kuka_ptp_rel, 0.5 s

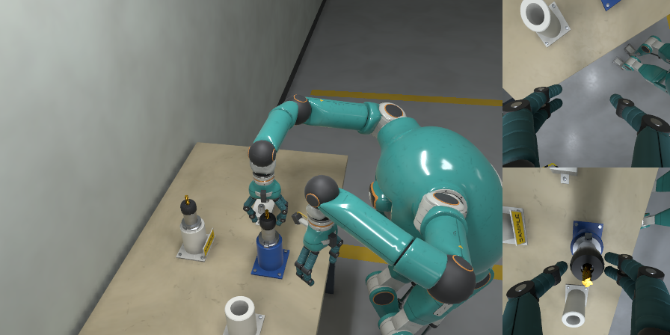R joints 131 28 -79 68 108 -95 -100, 514 70 193, 0 0 -100, -99 17 0, 54, tips 0 -36 146, 12 35 147, -12 35 147. L joints 130 99 -75 110 -63 108 -100, 406 345 272, 0 0 -100, -80 -60 0, 70, tips 0 44 146, 12 -43 147, -12 -43 147. Torso joints 402. Base. Camera 553 1118 1163, -1 -80 -60, -100 6 -7

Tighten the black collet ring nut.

R: PTP_REL {A1 -2.19, A2 -0.40, A3 3.92, A4 0.31, A5 -3.40, A6 -2.17, A7 -48.44}
R: GRIP(54.6)
L: GRIP(70.7)
